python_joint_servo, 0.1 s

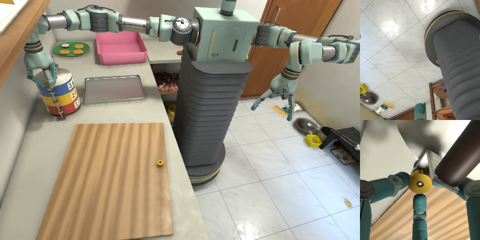R joints 63 99 -57 55 -132 121 -1, 205 -792 211, -1 0 -100, -12 99 1, 26, tips 0 -22 147, 20 11 147, -16 9 146. L joints 102 32 -89 112 -116 114 -47, 438 113 237, 0 0 -100, 0 -100 0, 142, tips 0 82 147, 71 -41 147, -71 -41 147. Torso joints 362. Base. Camera 987 -434 732, -70 20 -69, 18 98 10
right.servo_j([1.103, 1.721, -0.996, 0.957, -2.301, 2.107, -0.019])
right.gripper.move(0.026)
right.move_thumb(0.000, -0.022, 0.147)
right.move_index(0.020, 0.011, 0.147)
right.move_middle(-0.016, 0.009, 0.146)
left.servo_j([1.774, 0.556, -1.545, 1.950, -2.021, 1.995, -0.828])
left.gripper.move(0.142)
left.move_thumb(0.000, 0.082, 0.147)
left.move_index(0.071, -0.041, 0.147)
left.move_middle(-0.071, -0.041, 0.147)
torso.move(0.362)
base.move(0.000, 0.000, 0.000)

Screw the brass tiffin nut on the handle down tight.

right.servo_j([1.126, 1.698, -0.984, 0.916, -2.348, 2.130, 0.492])
right.gripper.move(0.006)
right.move_thumb(0.000, -0.011, 0.142)
right.move_index(0.006, 0.003, 0.139)
right.move_middle(-0.005, 0.003, 0.139)
left.servo_j([1.774, 0.558, -1.545, 1.949, -2.021, 1.994, -0.829])
